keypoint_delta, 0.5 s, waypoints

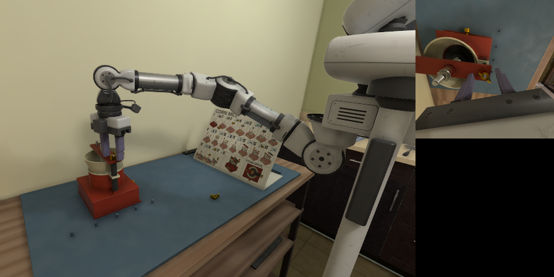R -270 257 589, 1 100 0, 90 -1 -43, 47. Base. Camera 1362, 2 30 95, 100 -7 0

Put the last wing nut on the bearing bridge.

R500470500498499498499500500 B500500500
